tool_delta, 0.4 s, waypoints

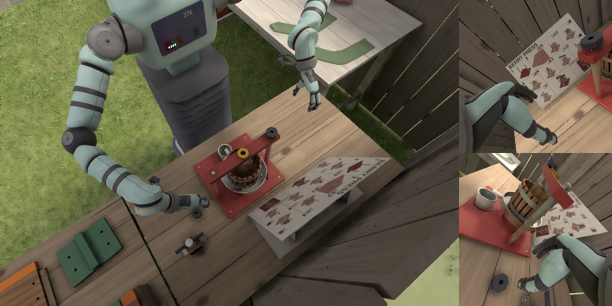R -163 831 206, 1 100 1, 99 -1 13, 51, tips 13 8 104, 18 71 105, 4 72 105. L 221 714 541, -12 99 -8, -57 0 82, 70, tips 12 3 105, 18 -80 106, 3 -81 105. Base. Camera 966, -5 90 43, 100 5 0

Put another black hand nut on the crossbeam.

R500486615500499483501t500500500i500500500m500500500 L500500500500500500499t500500500i500500500m500500500 B500500500
